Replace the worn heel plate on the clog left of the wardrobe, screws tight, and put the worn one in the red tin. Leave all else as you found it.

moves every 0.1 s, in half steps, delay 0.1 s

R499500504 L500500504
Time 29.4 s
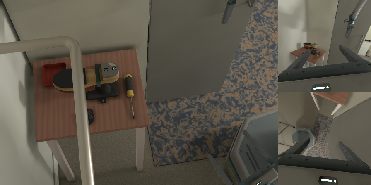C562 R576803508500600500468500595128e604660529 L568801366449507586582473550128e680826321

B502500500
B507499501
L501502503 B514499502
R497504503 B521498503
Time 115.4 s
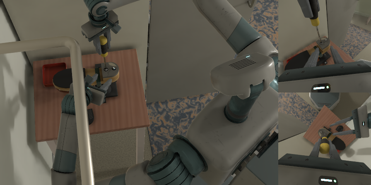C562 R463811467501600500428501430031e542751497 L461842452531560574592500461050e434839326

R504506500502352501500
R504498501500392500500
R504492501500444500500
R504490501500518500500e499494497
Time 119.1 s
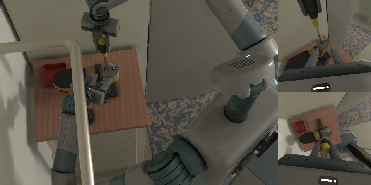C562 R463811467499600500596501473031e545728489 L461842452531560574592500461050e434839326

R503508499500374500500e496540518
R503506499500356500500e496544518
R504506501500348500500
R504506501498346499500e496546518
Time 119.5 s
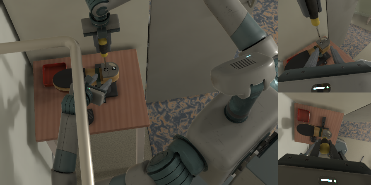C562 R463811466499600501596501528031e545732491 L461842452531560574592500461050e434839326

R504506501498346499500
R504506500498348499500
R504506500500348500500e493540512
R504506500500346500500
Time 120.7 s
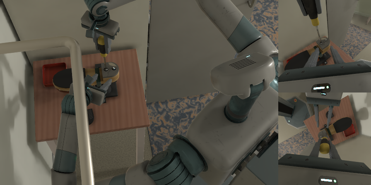C562 R463811466500600500407500536031e543747496 L461842452531560574592500461050e434839326

R504506501500346500500
R504506500500346500500e493524502
R504506500500346500500
R504506500500346500500
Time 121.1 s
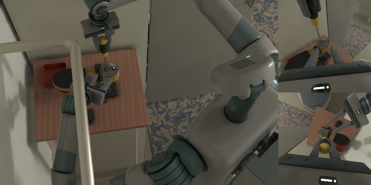C562 R463811467500600500411501455031e542750497 L461842452531560574592500461050e434839326

R504506501500346500500e497522503
R504506501500354500500
R504498501500392500500
R504492500500446500500
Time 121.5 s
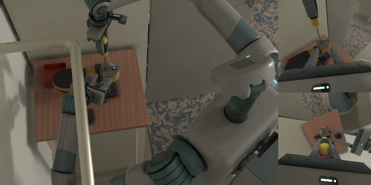C562 R463811467500600501472501404031e542753497 L461842452531560574592500461050e434839326

R504490500500520500500
R504490500500582500500e496484494
R504492500502624501500e500482496
R504494500502642501500e496478492
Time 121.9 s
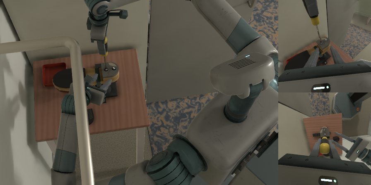C562 R463811467500600500480500402031e542753497 L461842452531560574592500461050e434839326

R503496499500648500500
R503496499500650500500
R504498500500652500500e500484496
R504498500500652500500
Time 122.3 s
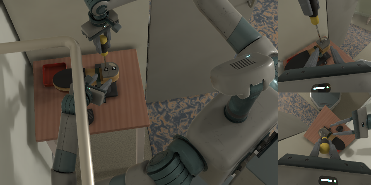C562 R463810467501600501416501445031e542750496 L461842452531560574592500461050e434839326

R504498500500652500500e500476494
R503498499500652500500
R503496499500652500500
R503498499500652500500e502480494
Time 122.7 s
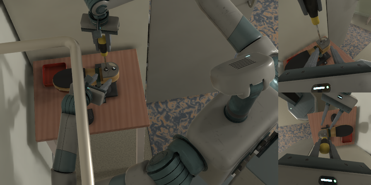C562 R464810467501600500403501525031e543746496 L461842452531560574592500461050e434839326

R503498499500652500500
R504498501500652500500e503474492
R504496500500652500500
R504498500500652500500
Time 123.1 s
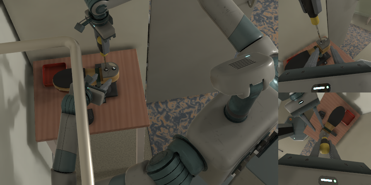C562 R463810466501600500453501588031e544743495 L461842452531560574592500461050e434839326

R503496499500652500500e502472490
R503498499500652500500
R503496499500652500500e501466485
R503496499499652502500
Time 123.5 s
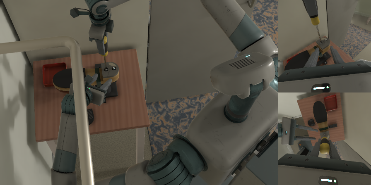C562 R463810467500600500533500594031e544738494 L461842452531560574592500461050e434839326

R504498501499652502500e502464484
R504498501499654502500
R504498501500654500500
R502498501500646500500e496466477
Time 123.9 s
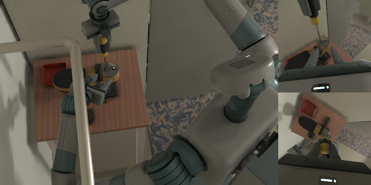C562 R463810467499600500592501539031e545732491 L461842452531560574592500461050e434839326

R502504501500606500500
R503510499500554500500
R504510500500478500500
R504506500499416502500
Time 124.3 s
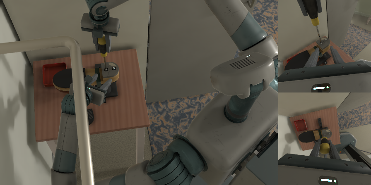C562 R463811467499600500597501476031e545727489 L461842451531560574592500461050e434839326

R504506500499374502500e498544523
R504506501500356500500
R503506499500348500500e494544517
R503506499500346500500
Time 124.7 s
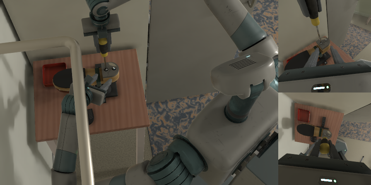C562 R463811466499600500596501528031e545732491 L461842452531560574592500461050e434839326

R504506500500346500500
R504506501498346499500e494544515
R504506501498346499500
R504506501498344499500e492538510
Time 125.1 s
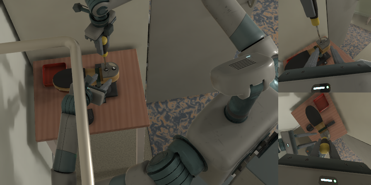C562 R463811466499600500545500589031e544738494 L461842451531560574592500461050e434839326

R504506500500344500500
R504506500500344500500
R504506500500346500500e493536508
R504506500500346500500
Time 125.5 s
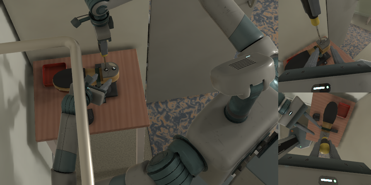C562 R463811466500600500464500593031e544742495 L461842452531560574592500461050e434839326

R504506500500346500500e490528503
R506506500500344500500
R504506501500344500500
R504506501500352500500e494528504
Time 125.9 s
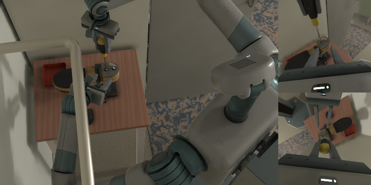C562 R463811466500600500407500536031e543746496 L461842452531560574592500461050e434839326

R504506501500392500500
R504506501500436500500
hold
hold
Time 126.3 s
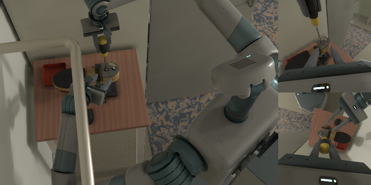C562 R463811467500600500404500473031e543749496 L461842452531560574592500461050e434839326

hold
hold
hold
R504506500500452500500
